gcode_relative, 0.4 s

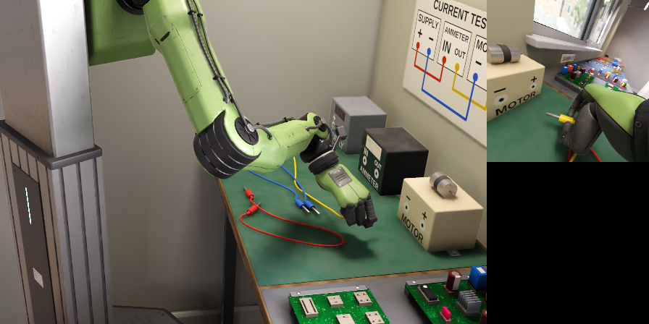R 311 -512 41, 24 -19 -95, -27 -96 12, 2, tips 18 34 106, 18 57 108, 6 45 63, -10 43 56. Base. Camera -585 -1088 670, 62 65 -43, 74 -68 4

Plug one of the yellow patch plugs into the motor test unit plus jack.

G91 G1 X1.3 Y0.0 Z-0.5 A0.1 B0.0 C0.0 S0.3
M100 (base) 0.0 0.0 -0.6
